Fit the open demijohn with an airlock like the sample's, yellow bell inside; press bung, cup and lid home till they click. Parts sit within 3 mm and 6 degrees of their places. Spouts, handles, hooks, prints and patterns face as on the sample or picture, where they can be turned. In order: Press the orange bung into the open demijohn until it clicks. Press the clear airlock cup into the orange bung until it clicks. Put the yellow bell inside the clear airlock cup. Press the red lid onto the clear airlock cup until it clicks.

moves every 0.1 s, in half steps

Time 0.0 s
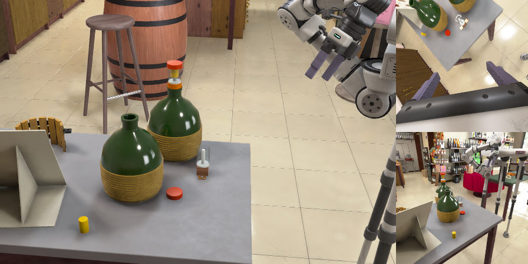C527 R579611544452588497557533575110e578589626

hold
B505499500
B516497500
B531494500
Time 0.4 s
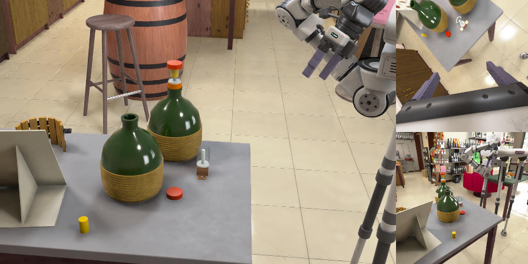C527 R576610546452588497557533575110e576589627

B544491500
B553489500
B556489500
B553490500
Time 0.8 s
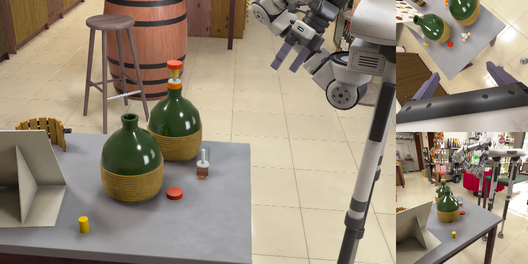C527 R557611560452588497557533575110e559589640

B544491500
B532494500
B517497500
hold
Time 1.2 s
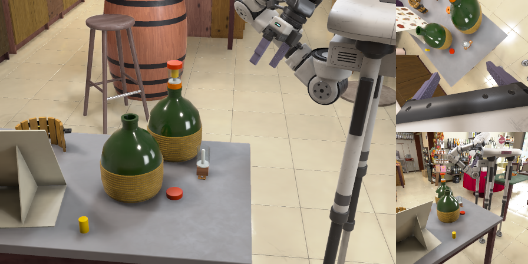C527 R547611568452588497557533575110e547589649

hold
hold
hold
hold
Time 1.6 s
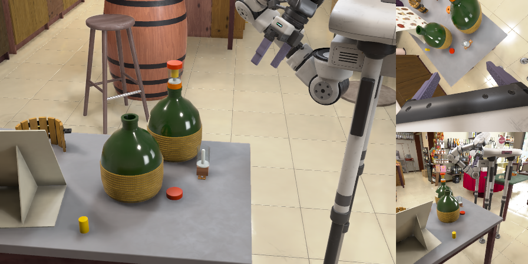C527 R548611567452588497557533575110e547589649

hold
R499500502500500500460
R492504511500496503460
R482508521500492503460
R467514543501484506500e501542557
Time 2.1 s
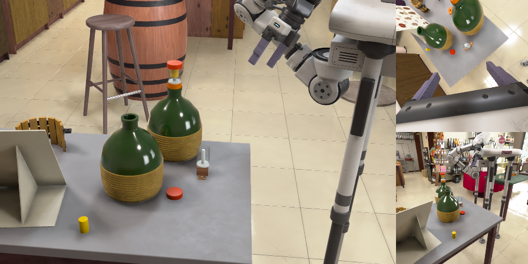C527 R546611569451587496554534577110e546592652

R451522561502476511500e515556588
R440526575502472514467e538564611
R437526580502468514500e562568619
R431522581502468514500e574570613
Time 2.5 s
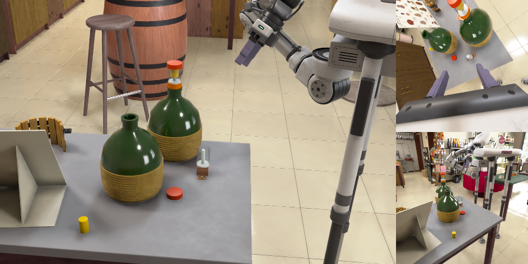C527 R534617584445583487535537586066e554605674

R428518579502468514500e573576597
R426512578502466514500e561582576
R423508575504466515500
R420502573504466515500
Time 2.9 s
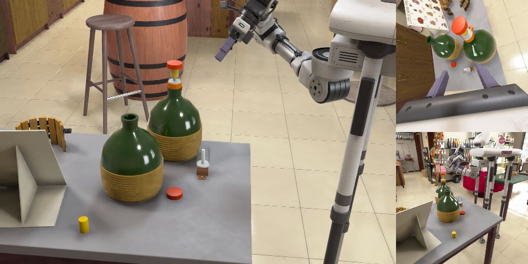C527 R516619603442576472505538593066e566623691

R418498569504466515500
R416490565503466517500
R414484561503466517500e485562497
R412480557504466515500
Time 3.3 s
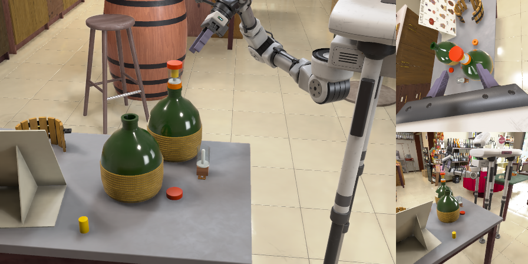C527 R500618615442571460481536591066e565640693

R410476556504468515500
R409472550503468517500
R410474546503466517500
R410484539503466517500
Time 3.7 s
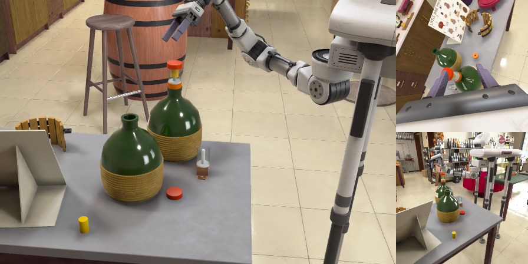C527 R480612627446566447455531584066e559643690

R412498530503466517500
R415516518503464517500
R421532507504464515500
R428554490504466515500
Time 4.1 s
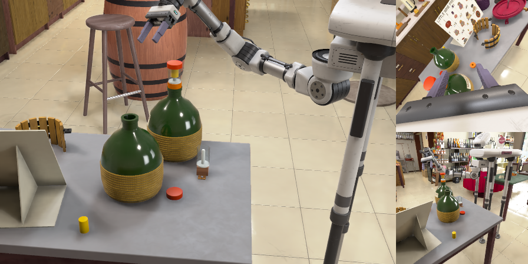C527 R460617631456561434429522567066e550645682

R436572479504468515500
R447586467502472514500e467550464
R461592459502476511500e476556468
R468594455502478511500e482558470
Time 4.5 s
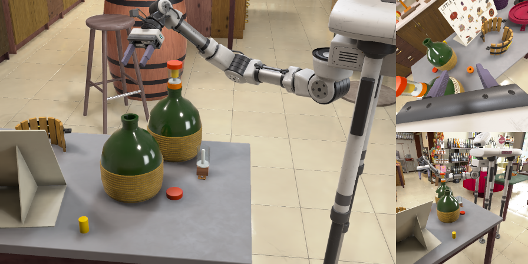C527 R450635624465558427415514551066e543654675

R473596456501480508500
R474596454501480508500
R474596454501480508500
R473596456501480508500
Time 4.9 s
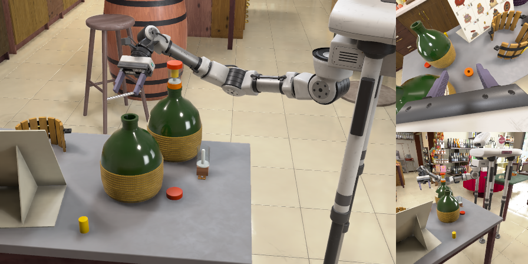C527 R444656614473557422408507538066e539665668

R473596456501480508500
R476590458501482508500
R478582462501484508500
R483560473501488506500
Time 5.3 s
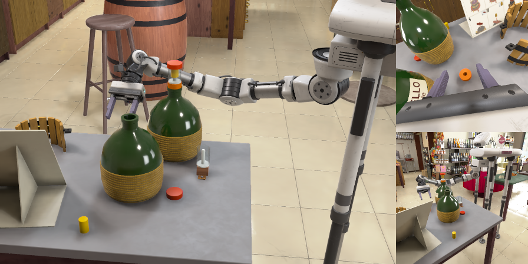C527 R439675606480556420403502525066e536671660

R490536483502494504500
R497516493
R500506497500498500500
hold
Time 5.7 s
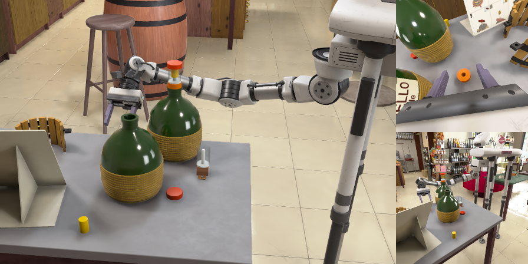C527 R438678604481556419403500523066e535672658

R500498500500500500500
hold
hold
R500510497
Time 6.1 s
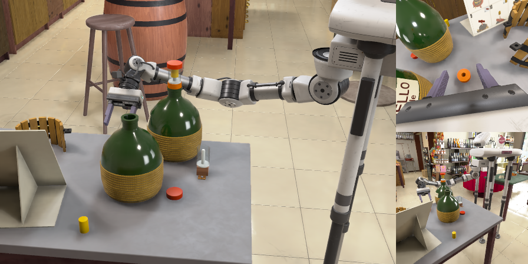C527 R438678604481556419403500523066e535672658

R499520494
R501536488
R500548483
R500554480
